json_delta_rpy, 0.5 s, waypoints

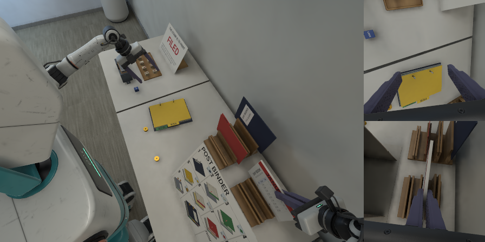R 555 -404 215, 15 48 -86, 95 -30 0, 6. L 551 394 186, 35 -30 -89, 86 -27 43, 102. Base. Camera 233 -268 887, 33 40 -86, 76 -65 -1

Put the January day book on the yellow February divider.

{"right": {"position": {"x": 31.4, "y": 67.3, "z": 93.8}, "rotation": {"roll": 10.3, "pitch": 2.5, "yaw": -14.1}, "grip": 0.00}, "left": {"position": {"x": 0.0, "y": 0.0, "z": -0.1}}}
